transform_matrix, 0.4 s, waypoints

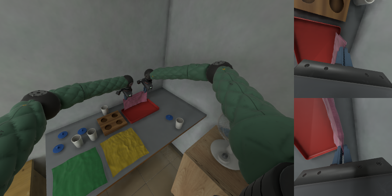R 1023 -380 147, 33 8 -94, 91 22 34, 7. L 977 -183 148, 33 8 -94, 91 22 34, 2. Base. Camera 151 -40 742, 75 -31 -59, -38 -92 0
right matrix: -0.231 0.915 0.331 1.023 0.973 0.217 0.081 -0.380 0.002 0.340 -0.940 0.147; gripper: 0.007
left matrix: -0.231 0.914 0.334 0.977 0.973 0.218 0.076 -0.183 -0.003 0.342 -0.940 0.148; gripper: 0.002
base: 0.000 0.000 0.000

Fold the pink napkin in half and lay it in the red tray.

right matrix: -0.231 0.915 0.331 1.009 0.973 0.217 0.080 -0.385 0.001 0.340 -0.940 0.132; gripper: 0.004
left matrix: -0.231 0.914 0.334 0.961 0.973 0.218 0.078 -0.188 -0.002 0.343 -0.939 0.133
